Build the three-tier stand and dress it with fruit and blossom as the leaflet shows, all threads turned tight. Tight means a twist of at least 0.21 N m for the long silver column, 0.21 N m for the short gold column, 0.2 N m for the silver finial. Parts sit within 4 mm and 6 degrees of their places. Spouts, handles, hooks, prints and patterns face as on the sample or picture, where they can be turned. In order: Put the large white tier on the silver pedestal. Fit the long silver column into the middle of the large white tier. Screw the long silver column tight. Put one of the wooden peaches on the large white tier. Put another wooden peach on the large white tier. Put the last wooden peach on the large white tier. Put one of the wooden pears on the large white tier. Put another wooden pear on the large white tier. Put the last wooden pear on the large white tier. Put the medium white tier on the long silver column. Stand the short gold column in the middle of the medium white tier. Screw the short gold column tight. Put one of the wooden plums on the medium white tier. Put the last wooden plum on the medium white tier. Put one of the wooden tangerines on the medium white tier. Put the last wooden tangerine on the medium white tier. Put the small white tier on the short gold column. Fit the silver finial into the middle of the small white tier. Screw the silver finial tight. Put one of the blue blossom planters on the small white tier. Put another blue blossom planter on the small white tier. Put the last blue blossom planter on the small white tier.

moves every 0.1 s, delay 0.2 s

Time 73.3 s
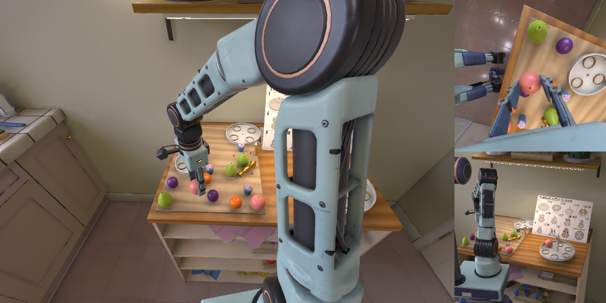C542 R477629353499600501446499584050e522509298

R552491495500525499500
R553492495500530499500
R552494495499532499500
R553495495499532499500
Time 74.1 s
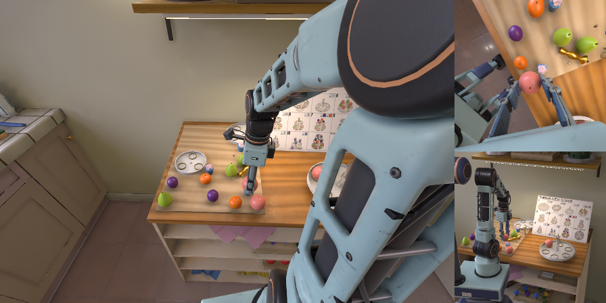C542 R522621350499600501524499597050e530502277

R553497496500532499500
R553497496500532499500
R553497495500532499500
R553498495500532499500
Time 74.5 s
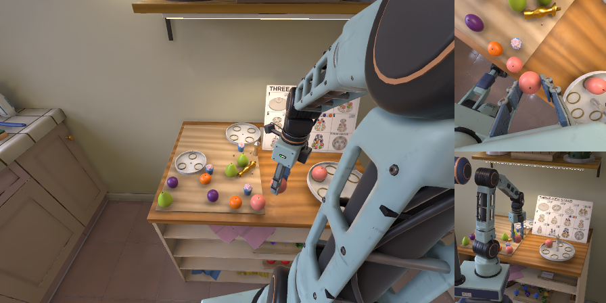C542 R543620348499600500562500579050e532502275

R553498496500532499500
R554499496499532499500
R553499495499530499500
R552499495500526499500
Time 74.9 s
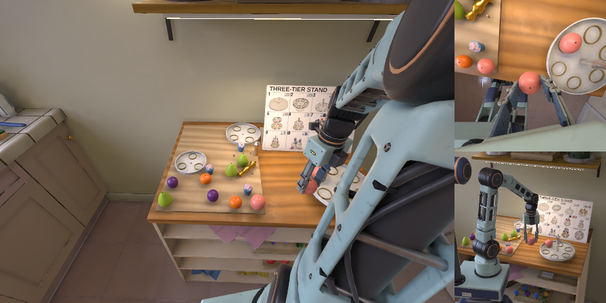C542 R566619346499600501591500540050e536502277

R554499495500521499500
R553501496500515499500
R545505497500509499500
R535509497
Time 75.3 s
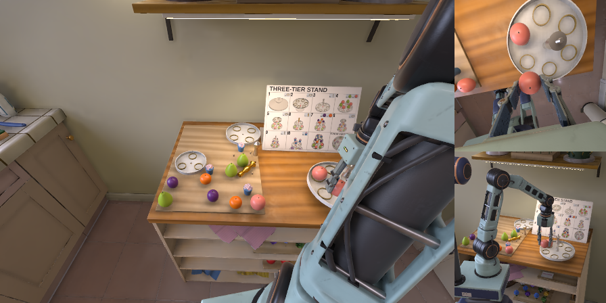C542 R592619343499600500600501499050e543505284

R521511498
R510510499
R502506500
hold
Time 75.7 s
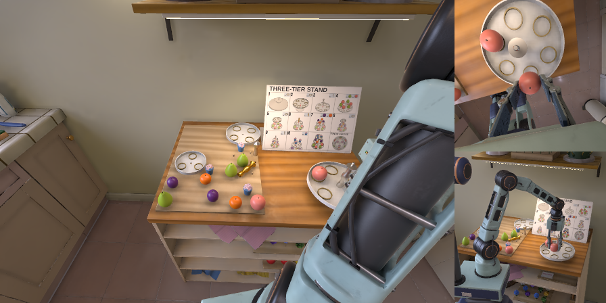C542 R605623342500600500600500494050e550508290

hold
hold
R500503500
R500507500
R500513501
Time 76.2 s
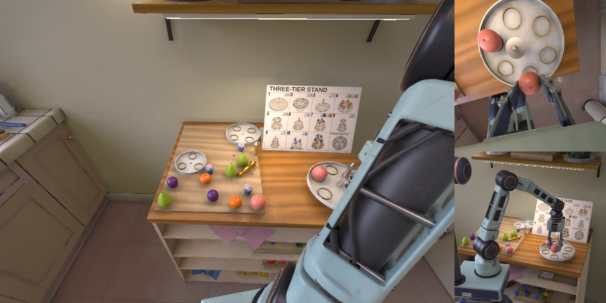C542 R605624342500600500600500494050e551508290

R500516501501500500500
R501517501
R501515500
R500510500e506502502
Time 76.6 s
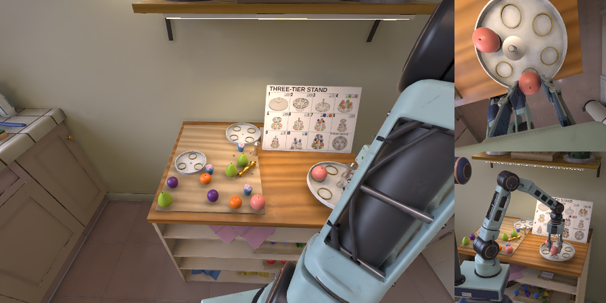C542 R605629342500600500600500494050e553509292

R500505500e505501500
R500502500
hold
hold
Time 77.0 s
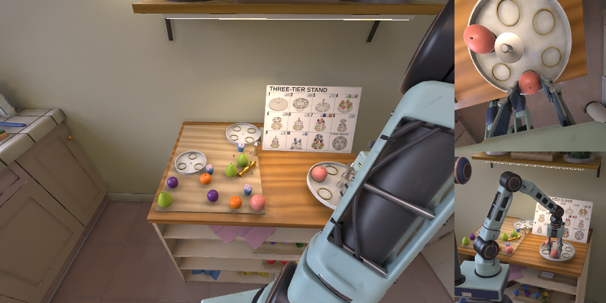C542 R606634342500600500600500494050e555511294

hold
R500500500
R500501500
hold
R500502500
R500500500
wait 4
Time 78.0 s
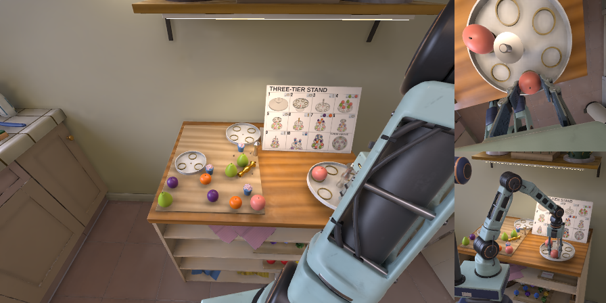C542 R606634342500600501600500494050e555511294

hold
R500500500500500500511
hold
hold
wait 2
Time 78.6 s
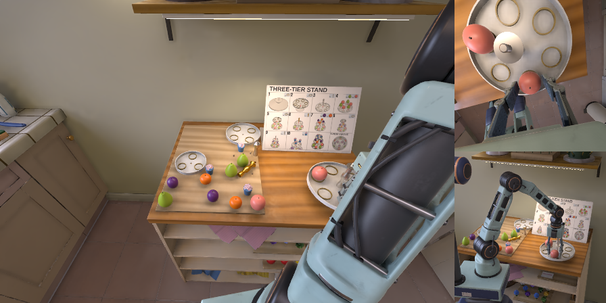C542 R606634342500600501600500494061e555511294

hold
R500496500
R500491500
R500485500
R499481500
R493479500
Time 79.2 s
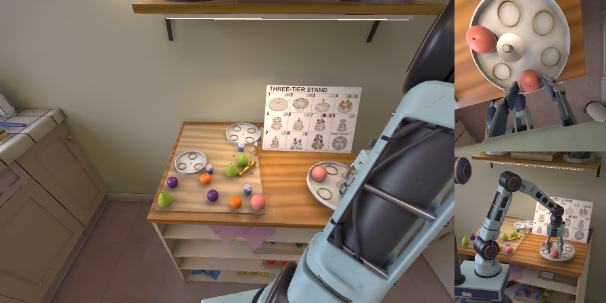C542 R606631342500600501600500494061e554510293

R484480500
R469484502500496500500
R455489502500492500500
R450494502500487500500
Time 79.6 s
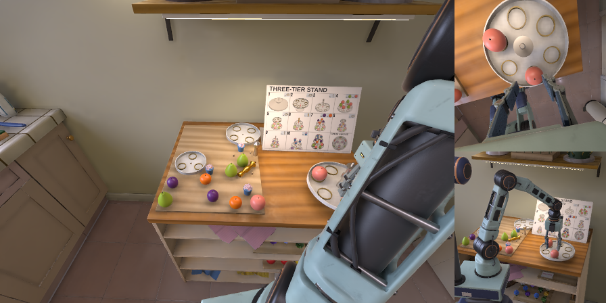C542 R602624342500600501600500494061e550507288

R449496502499483500504
R451499503499482501500
R451500503500482501500
R452501502500481501500
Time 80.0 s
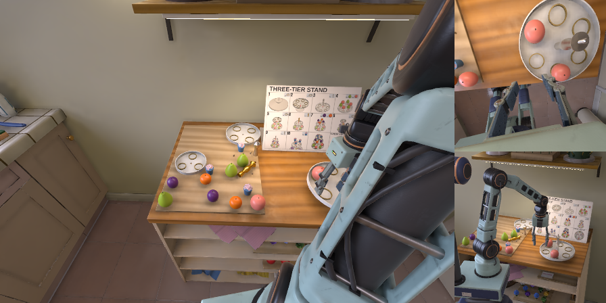C542 R579620343501600500599499516064e541504281

R450502502500481501500
R450503503500481501500
R452504503500482501500
R450505502499482501500
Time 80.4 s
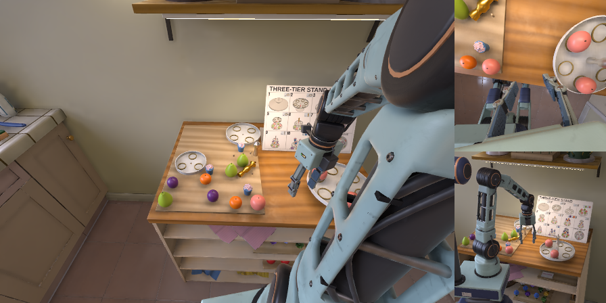C542 R558621345501600501591499542065e535502275

R450506502500484501500
R455510503500490501500
R463514502500495501500
R477516501
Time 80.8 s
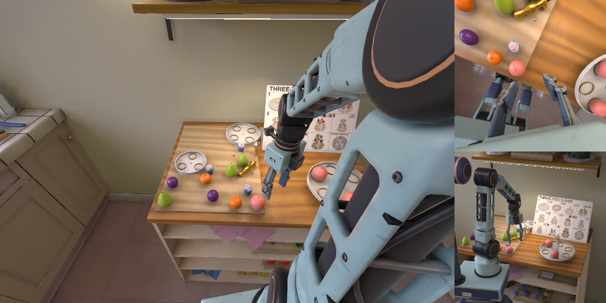C542 R537623346500600501577499563065e531502274

R490513500
R498508500
hold
hold
